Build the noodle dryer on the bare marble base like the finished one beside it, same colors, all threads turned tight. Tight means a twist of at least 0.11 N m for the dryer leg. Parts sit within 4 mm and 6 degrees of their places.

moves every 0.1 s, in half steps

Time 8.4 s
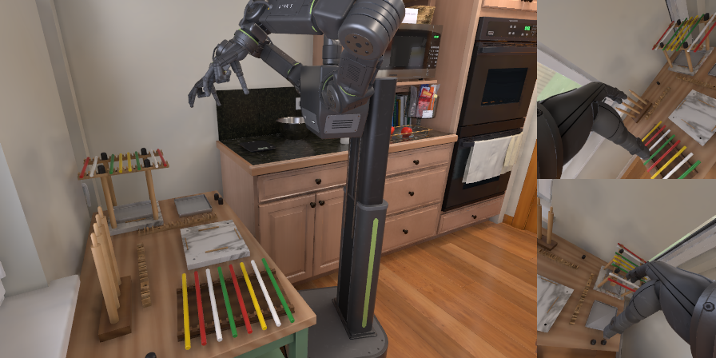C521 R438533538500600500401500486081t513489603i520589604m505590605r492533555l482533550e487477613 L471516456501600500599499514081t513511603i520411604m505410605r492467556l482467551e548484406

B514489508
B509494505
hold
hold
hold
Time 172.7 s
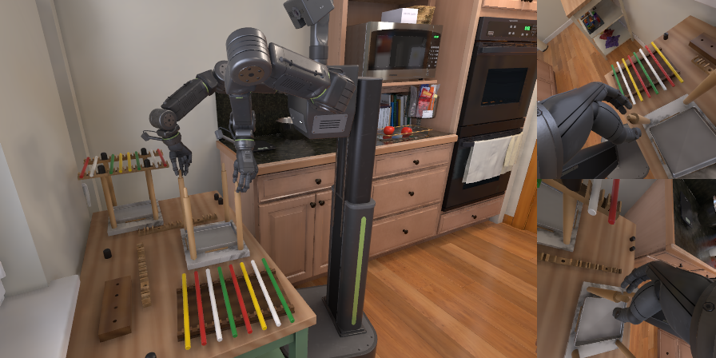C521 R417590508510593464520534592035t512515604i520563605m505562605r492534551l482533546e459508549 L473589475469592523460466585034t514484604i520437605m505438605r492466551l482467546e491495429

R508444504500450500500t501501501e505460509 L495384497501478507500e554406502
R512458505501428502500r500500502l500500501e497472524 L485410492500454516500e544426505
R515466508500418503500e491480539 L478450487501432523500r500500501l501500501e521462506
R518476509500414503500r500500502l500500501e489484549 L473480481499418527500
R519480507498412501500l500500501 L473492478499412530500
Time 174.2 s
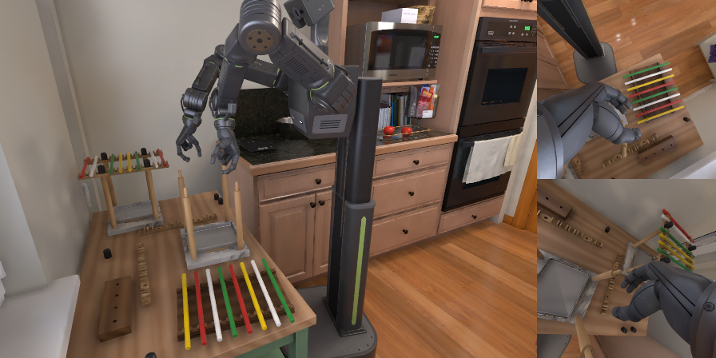C521 R430575512533593514406534493034t513516605i520563605m505563605r492534555l482533550e457494575 L463568458457560432442424470035t513485604i520437605m505437605r492466556l482467550e497479434

R528496505497412497500e498506544 L500498487497414534500
R526498506497412497500e497510542 L498500488496414535500
R526498506496412498500e497514542 L495502491496414535500
R526496509496412498500e497518542 L495500494496414535500
R527498511499414498500e497518537 L495502497497414537500
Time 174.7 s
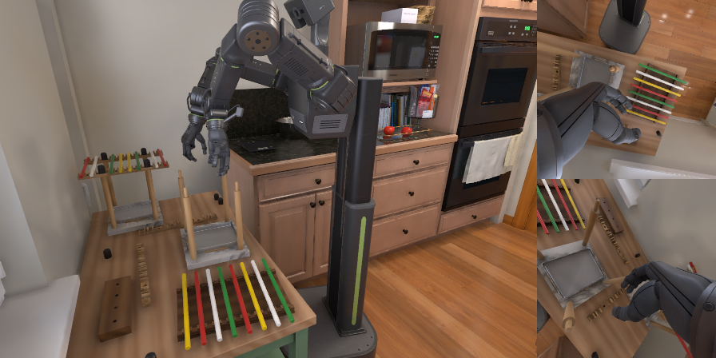C521 R435575513520594529428534440034t513516605i520563605m505563605r492534555l482533550e456495584 L463568455490551415486414450035t513485604i520437605m505437605r492466556l482467550e496480435

R527498511499414498500e497522534 L495502497497416537500
R528498508499412496500e496524529 L492504496495416538500
R528498508499412496500 L490504498495416538500
R528498508499412496500 L487504500495416538500
R527498511500412497500 L486504499495416538500
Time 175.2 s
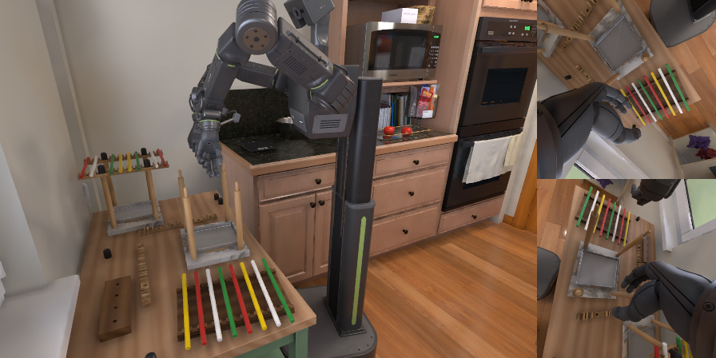C521 R440575515500594535481535408034t513516605i520563605m505563605r492534555l482533550e456500591 L462569454531552420540417462035t513485604i520437605m505437605r492466556l482467550e494479437

R527498511500412497500 L484506500495416538500e493498514
R527498511500412497500 L482506500497416539500e494496515
R530498511500412497500 L478508505498416541500e494504508
R529498512500412497500 L475508508501416541500e493510498
R529500512503412497500e495514491 L475510511502416540500e494518490
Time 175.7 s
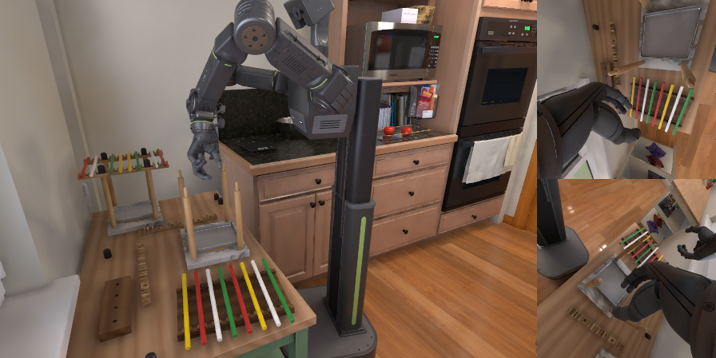C521 R445574518478594527548534419034t513516605i520563605m505563605r492534555l482533550e455506594 L458571456559565452577436507035t513485604i520437605m505437605r492466556l482467550e493479438

R529500512503412497500e496506485 L472510510504416539500e493526482
R530502511503412497500e496506483 L471512509505414537500
R530504511503412497500e496506483 L468510506505414537500
R530508514503412497500e498490476 L467508507505414537500
R530510514502412499500e501472470 L464506507505414537500e495522488
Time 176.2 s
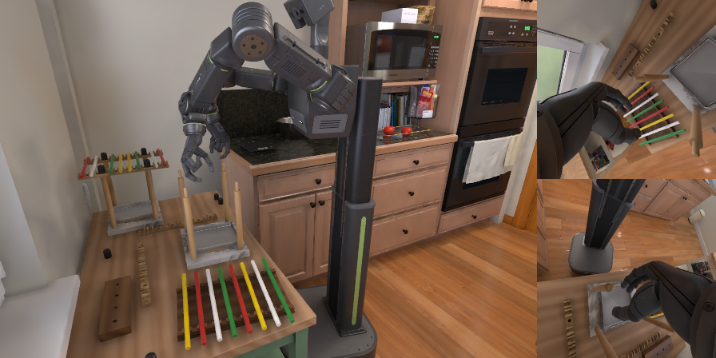C521 R451575520467594510588534467034t513516605i520563605m505563605r492534555l482533550e454507591 L451574459555583494571457556035t513485604i520437605m505437605r492466556l482467550e492483436

R527514514503416500500e503462466 L463504505507414536500e496526483
R523520512503424500500e503470466 L464504501508412535500e495522488
R518524509503440500500e500488472 L463504497507412533500
R512526508503456500500 L463504497507412533500e495518494
R508518506 L463502497507416530500e494526487
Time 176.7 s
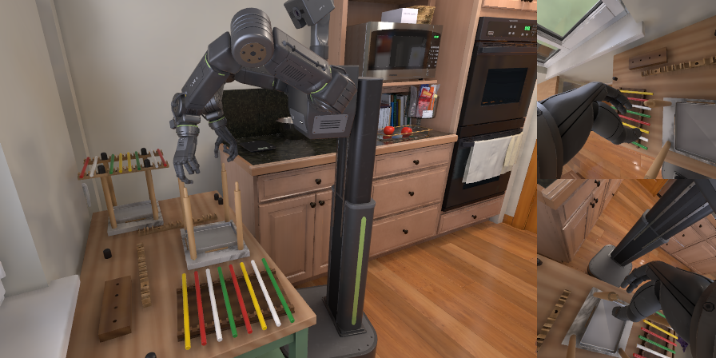C521 R455580521466594494592534517034t513516605i520563605m505563605r492534555l482533550e454502585 L441576460525593526531467589035t513485604i520437605m505437605r492466556l482467550e492486434

R504508505500490500500 L468504496508422528500
L478518495506444519500
R503500500 L490534498503468510500e486532496
L497530500e489530496
hold
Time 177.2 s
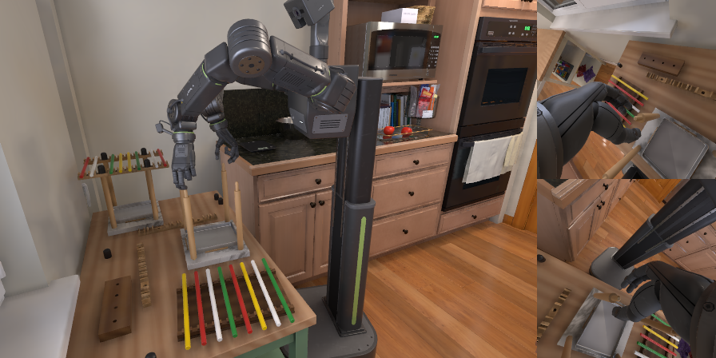C521 R456581521467594492591534521034t513516605i520563605m505563605r492534555l482533550e454502584 L435581460501594535500465594035t513485604i520437605m505437605r492466556l482467550e490492432

L501504502498500501500
hold
hold
R500516503t500503500i500497500m500497500 L504516502t500497500i500503500m500503500
R498534501t500506499i500498500m500498499 L504534502t500496500i500502500m500502500e489530496
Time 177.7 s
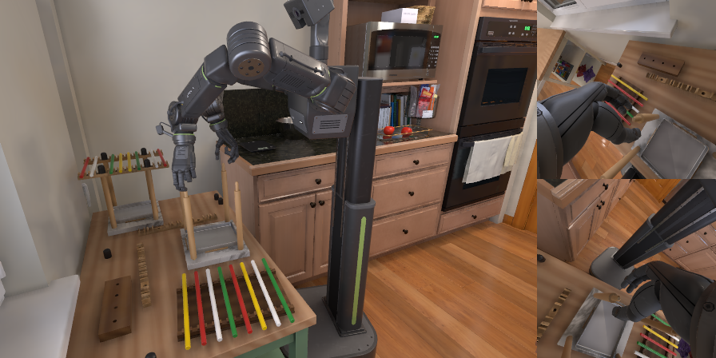C521 R456582521467594492591534521033t513517605i520562605m505562605r492534555l482533550e454503584 L435582460500594534500466594034t513484604i520438605m505438605r492466556l482467550e490493432

R498552501t501515496i499493499m500493498r500500498l500500498 L504552502t501486498i499507499m500506498r500500498l500500498e486546493
R500560503t500503499i500499500m500498500r499500500l500499500 L501558502t500499500i500501500m500501500r500500499l500501500e485552494
R501558502t500496501i500499500m500500501r500500501 L501558502t500491498i499506499m500506499r500500499l500500499e486552496
R504550502t499493502r500500501 L501550502t499504501i500499501m500499501r500500501l500500501e489552493
R504530502 L504532502e493536495
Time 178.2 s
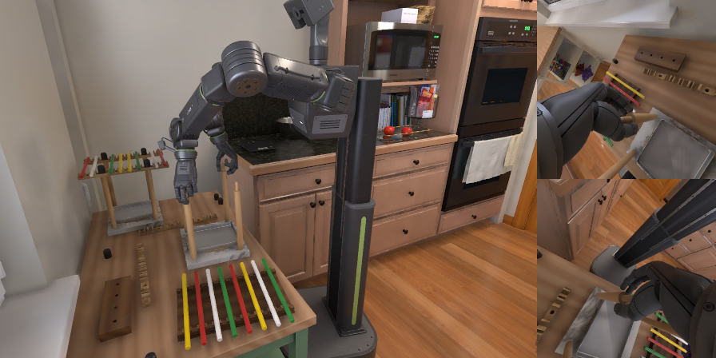C521 R455594521467594492592534521025t513521604i520559605m505559605r492534555l482532550e453510582 L435594460500594534500466594020t513477604i519444605m505444605r492466555l482467549e487503430

Lt500505501e496520498
R501502502 Lt500502500
hold
hold
Rt500504500i500498500m500497500 Lt500497500i500505499m500503500
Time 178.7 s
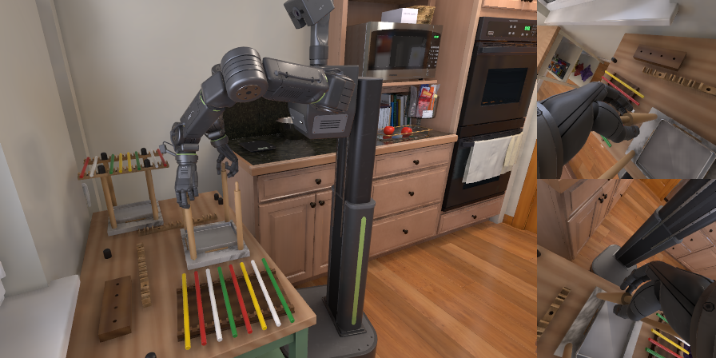C521 R455596522467594492591534521026t513520605i520558605m505559605r492534555l482532550e453511581 L435596460500594534500466594027t513480604i519442606m505441605r492466555l482467550e487505430

Rt500507500i500496500m500495500 Lt500495500i500507499m500505500
Ri500496500m500495500 Lt500495500m500505500
Rt500506500i500496500m500495500 Lt500495500i500505500m500505500
Rt500500499i500496500m500500499 Lt500501500i500499500m500505500
Rt500500499i500496500m500500499 Lm500505500
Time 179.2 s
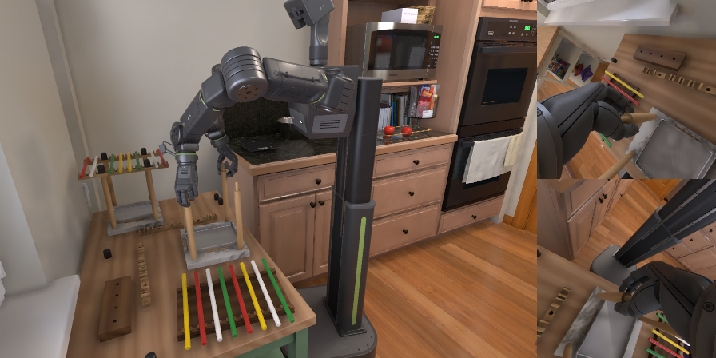C521 R455595522467594492592534521018t513523605i520553605m505555605r492534555l482532550e453511581 L435596460500594534500466594019t513478605i520446605m505448606r492466555l482467550e487505430

Lt500495499i500503499m500501499
Rt501509498i500499499m500496499 Lt501488497i500506499m500503498r500500498l501500499
Rt501514497i499497499m500494499r500500497l501501498 Lt501489498m500502498l501500498
Rt501512497 Lm500504498r500500497
R503498500500506500500t500512497i499496499m500494498 L501498502500508500500t501489498i499505499m500505498l501500498
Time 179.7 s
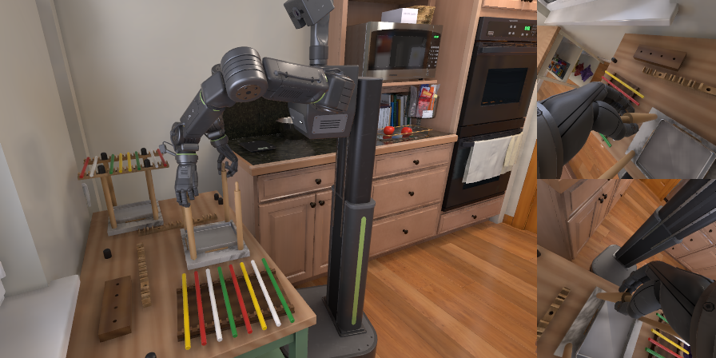C521 R455595522467594492592534521016t513525605i520552605m505555605r492534553l482533548e453511581 L435596460500594534500466594016t513476605i521448605m505447605r492466553l482467548e487505430

R503500497500540500500r500500498l501500498 L498498501500548500500t501489497i499506498m500506498r500500498l501500498e510512484
R502500496501578502500t500513497r500500498 L497500503500592500500t501488497r500500498l500500498e521526466
R502500496501606502500m499493497r500500498l500500498 L495500504500624500500r500500498l500500498e528532458
R500500494501616502500t501513496r500500498l500500498 L495500504500636500500m500506497r500500498l500500498e534542453
R499500493498618501500i500496498r500500498 L497500505500640500500t500486496i498507498m500507497r500500498
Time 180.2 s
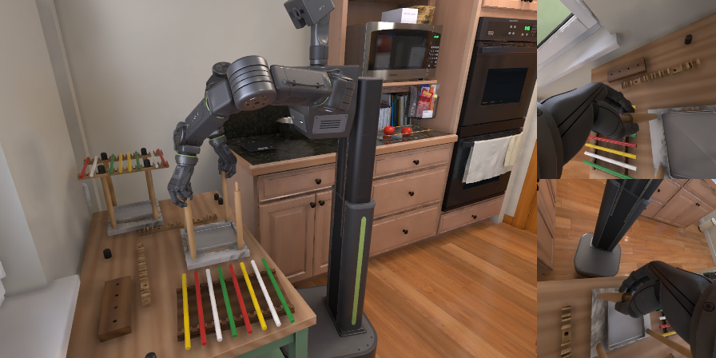C521 R455595521468594515586535463015t513525605i520552605m505555605r492534550l482533545e453509584 L435596460524594524564466569016t513476605i521448605m505447605r492467550l482467545e491510424

R498500494498618501500t501514496r500500498l500500498e506470513 L498500507501640502500t500485495m500508497r500499498l500499498
R496500495498618501500i499495499r500501498e506472513 L499500508501640502500i498508498
R496500498500618500500t501515495m500491497l500501499e504488520 L502500509500640500500
R496500498500618500500t501516495i499494498l500501499e502502524 L502500509500640500500r500499499l500499499
R494500500500618500500r499501499e501514526 L503500510502640499500
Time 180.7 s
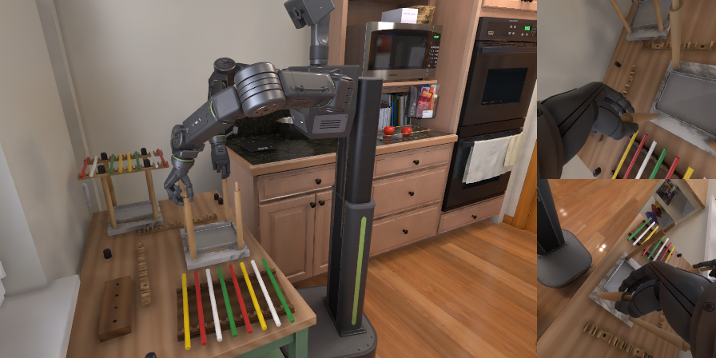C521 R455596521491594534525535410015t513526605i520552605m505555605r492535548l482534543e454505588 L435596461533594491591466478015t513476605i520448606m505447605r492465548l482466543e496513419

R493500501500618500500l500501499 L505500509502642499500
R493500501500618500500 L508500506502642499500
R494500502500618500500 L510500505500642500500r499499499
R494500505501620502500 L511500504500640500500
R494500505501620502500e498510494 L511500504499640498500e480526522
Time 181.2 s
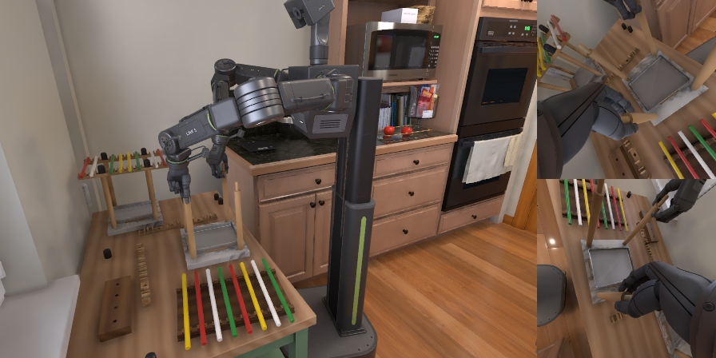C521 R455596521521594528445535424015t514526605i521552605m505555605r491535547l482535543e454506591 L435596461508594467525466409015t513475604i520448606m505447606r491464547l482465543e495519419

R495500507501620502500e498510491 L511500501499642498500e473516530
R496500508501620502500e497514487 L510500499499642498500e470506533
R496500508500620500500e496516485 L512500498499642498500e469500531
R498500510502618499500e495512478 L509500495497640500500e467480538
R499500508502618499500e495506470 L509500495497640500500e465464540
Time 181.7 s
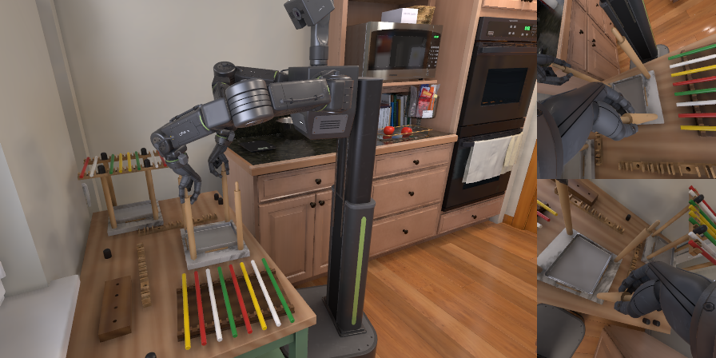C521 R454596521535594501406535495015t514525605i520552605m505554605r491535547l482535543e454509589 L436596461475594477433466434015t512476604i520449606m505448605r491464547l482465543e490520424

R501500510503618500500e498492460 L506500495497640500500e467454541
R503500510503620500500e499486456 L505500493497640500500t503486496i499506497m500507497e474462535
R503500510503620500500e503474451 L502498493498640501500t502489497i499504498m500505498e481474524
R505500509502612499500e502482459 L501498492500634500500
R504500507502580499500t499516495r500501499e501490473 L500498494500594500500t501488497
